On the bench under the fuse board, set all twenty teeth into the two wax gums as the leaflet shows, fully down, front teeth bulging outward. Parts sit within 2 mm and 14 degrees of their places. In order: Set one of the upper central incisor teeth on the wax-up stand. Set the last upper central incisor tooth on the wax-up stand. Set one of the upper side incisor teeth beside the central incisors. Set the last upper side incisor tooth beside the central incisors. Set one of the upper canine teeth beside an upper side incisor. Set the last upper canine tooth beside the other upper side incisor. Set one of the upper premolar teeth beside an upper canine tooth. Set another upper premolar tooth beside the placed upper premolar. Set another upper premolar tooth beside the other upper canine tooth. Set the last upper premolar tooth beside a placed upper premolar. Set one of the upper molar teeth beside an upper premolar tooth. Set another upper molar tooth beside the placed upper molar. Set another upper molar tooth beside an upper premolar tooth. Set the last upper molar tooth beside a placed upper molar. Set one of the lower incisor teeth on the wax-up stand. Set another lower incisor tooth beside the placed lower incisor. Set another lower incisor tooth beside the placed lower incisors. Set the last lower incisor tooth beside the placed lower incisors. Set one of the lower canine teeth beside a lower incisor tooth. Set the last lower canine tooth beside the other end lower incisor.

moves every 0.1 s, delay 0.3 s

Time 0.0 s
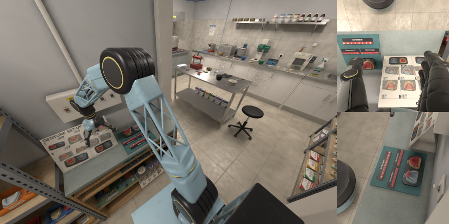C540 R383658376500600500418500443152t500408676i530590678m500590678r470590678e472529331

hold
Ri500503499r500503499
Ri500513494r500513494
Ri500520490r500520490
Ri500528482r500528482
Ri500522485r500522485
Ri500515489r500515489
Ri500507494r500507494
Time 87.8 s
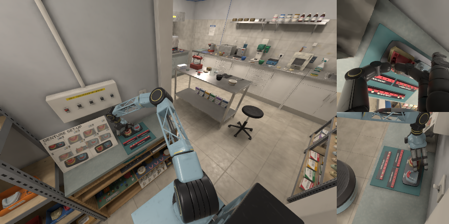C540 R393713432507599515539484591008t500483657i530608670m500515660r470598675e490595396

R518498487499529500500i500508493r500511491
R519500485499531500500i500504496r500509492
R519500485499531500500i500504497r500507494
R519501485499530500500i500503497
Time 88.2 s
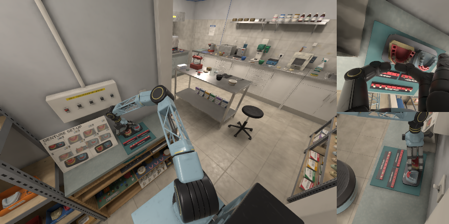C540 R398711428509599512564485576007t500484657i530622660m500514660r470616664e493590396

R519501485500530500500i500504496
R519501485500531500500
R519502485499531501500
R519503486499531501500
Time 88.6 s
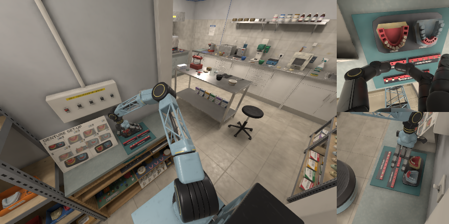C540 R406711422513599506591486539007t500484657i530623658m500514660r470625657e496585394

R520504486499530500500
R518504485500530500500
R519505485500530500500
R519507486500531501500e507487495
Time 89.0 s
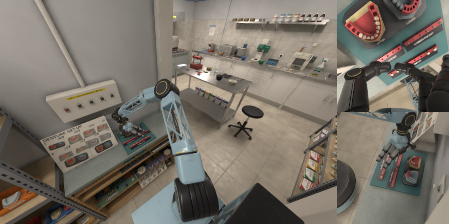C540 R414713415512599500599488494007t500484657i530625657m500514660r470625657e500579393

R518509487500530501500e506488495
R513510489499529501500e503492496
R509510493500527500500e501496498
R505509497500520500500e499499499
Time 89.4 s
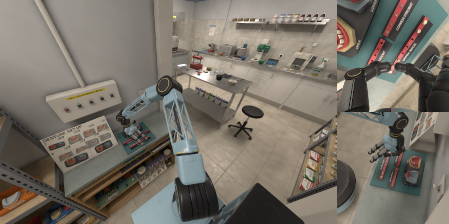C540 R422715409510599495586489450007t500484657i530625657m500514660r470625657e503574391

R502506499500512500500
R500502500
R500500500500501500500
R500500500
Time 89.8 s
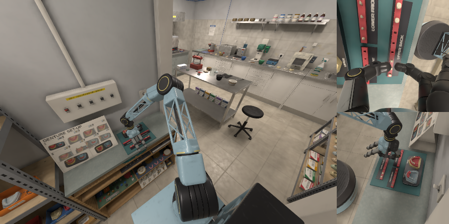C540 R425719406507599492563489423007t500484657i530625657m500514660r470625657e503572390

hold
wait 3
R500506500
R500511500
R500511500
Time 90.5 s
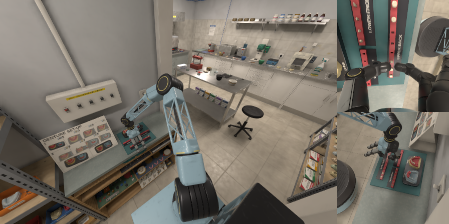C540 R425719406507599492561489422007t500484657i530625657m500514660r470625657e503572390

R500507500t500501501m500498500
R501503500500499500500t500504501m500495500
R500500500500498500500m500495500
Rt500505500m500495500
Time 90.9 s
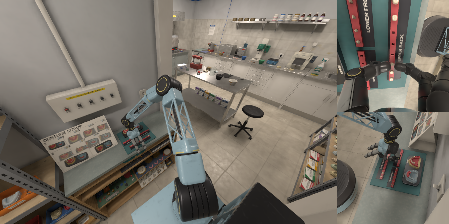C540 R425724406507599491561489422007t500484657i530625657m500514660r470625657e502575391

R500500500t500501499i500499501m500497498r500499501
Rt500502497i500494505m500495496r500493506
Ri500493506
Rt500504498i500492506m500494497r500493506
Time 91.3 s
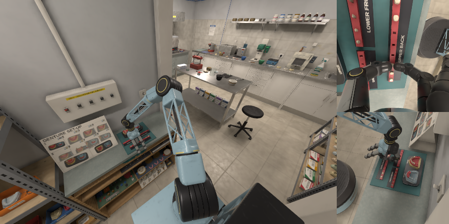C540 R425724406507599492563489423002t500486659i530625657m500511661r470625657e502575391

Ri500492506r500492506
Rt500505498i500492506m500494498r500492506
Ri500492505r500492506
Ri500492505r500492505
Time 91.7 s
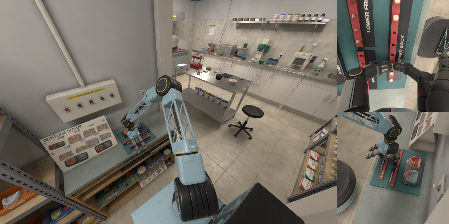C540 R425724406507599492563489423002t500486658i530616664m500510660r470617664e502575391

Ri500492505r500492505
R500500500i500492505
R500497500i500492505r500494503
R500493500i500491504
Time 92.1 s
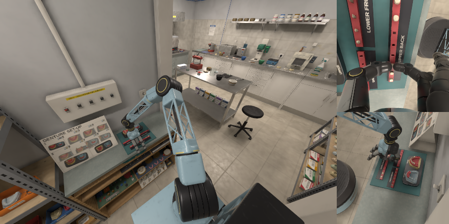C540 R425724406507599492563489423001t500486658i530606670m500510660r470606671e502575391

R500488500i500494503r500496502
R500486500500498500500i500496502r500495502
R497485502500491500500
R493486505499483500500
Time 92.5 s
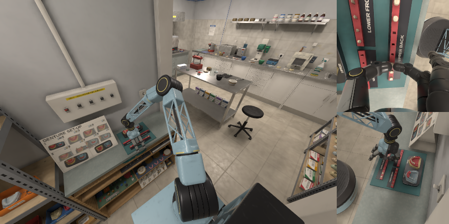C540 R425721406507599492563489423001t500486658i530596675m500510660r470600674e502573390

R487486510499477499500i500499500r500497501
R483488512499473499500
R480490513500471499500
R480492514500470499500
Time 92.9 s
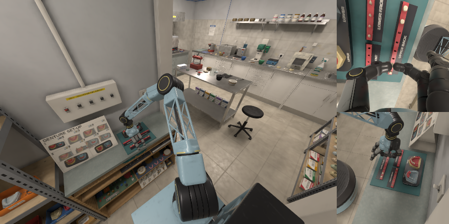C540 R422715408509599493578488439001t500486658i530595676m500510660r470596676e503573390

R480493515500470500500
R480494515500471500500
R480495515500471499500
R479496515500471499500
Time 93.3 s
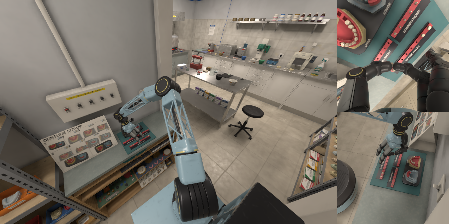C540 R414711415512599497597487479001t500486658i530594676m500510660r470594676e500579392

R479497516501471500500
R480498516501470500500
R480498516501470500500
R480500516501471500500
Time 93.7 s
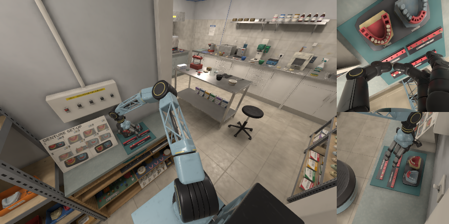C540 R405709421514599502596486522001t500486658i530594676m500510660r470594676e495585394

R481502517501471500500
R482503516501471500500
R486504513501474500500
R491504510501478500500
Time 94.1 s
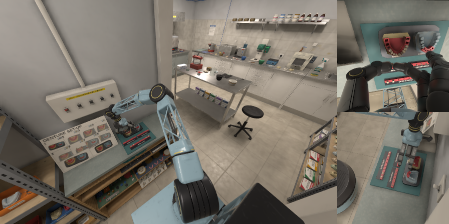C540 R397709429512599509577486562001t500486658i530594676m500510660r470594676e490591395

R495503506501484500500
R497502504501491500500
R498501501500496500500
R500500500500499501500
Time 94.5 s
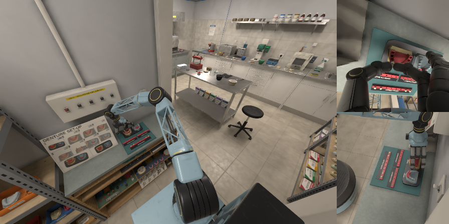C540 R392710433509599513552484584001t500486658i530594676m500510660r470594676e488595396

hold
hold
hold
hold
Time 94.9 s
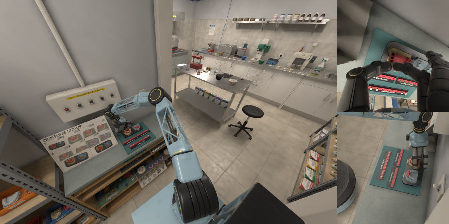C540 R392711434508599513549485586001t500486658i530594676m500510660r470594676e489596396

hold
R499502500
R498505501
R499505501
R500504500
hold
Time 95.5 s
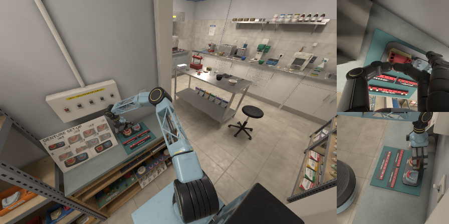C540 R391711434508599513549485586001t500486658i530594676m500510660r470594676e488596396

hold
hold
R501500500
R501501500
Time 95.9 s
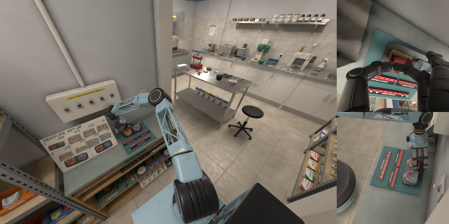C540 R391713434508599513550485586001t500486658i530594676m500510660r470594676e488597396

R500503500
R500504500
R500504500
R500503500
R500503500
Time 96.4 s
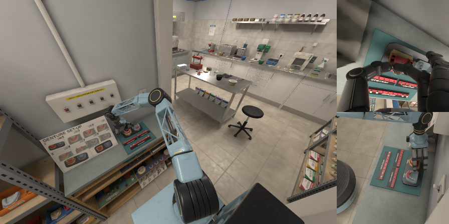C540 R391714434508599513550485586001t500486658i530594676m500511660r470594676e488598397

hold
hold
hold
hold
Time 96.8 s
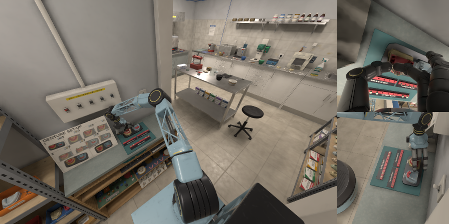C540 R391714434507599513550485585001t500486658i530594676m500510660r470594676e488598397

R500500500
R500498500
R501498499
R501498499
hold
Rt500505496m500495498
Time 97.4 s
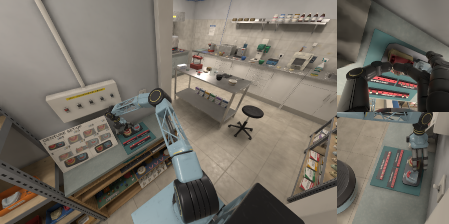C540 R391713434508599513550485586001t500486659i530594676m500510660r470594676e488597396

hold
hold
hold
R500501500
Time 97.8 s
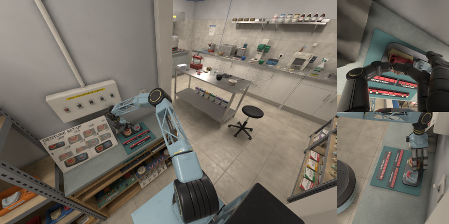C540 R391713434508599513550485586001t500486658i530594676m500511661r470594676e488597396

R500502500
R500503500
R500503500
R500503500
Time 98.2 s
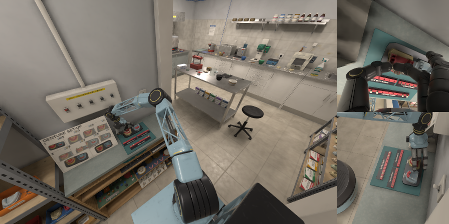C540 R391714434508599513550485586001t500486658i530594676m500511660r470594676e488598397

R500502500
hold
hold
hold
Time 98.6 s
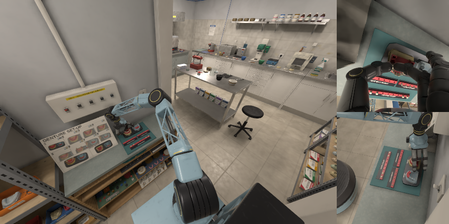C540 R391715434508599513550485586002t500486658i530594676m500511661r470594676e488598397

R500500500500501500500t500502499m500497499
R500500500500502500500t500500501m500499500
Rt500499500m500501500
hold
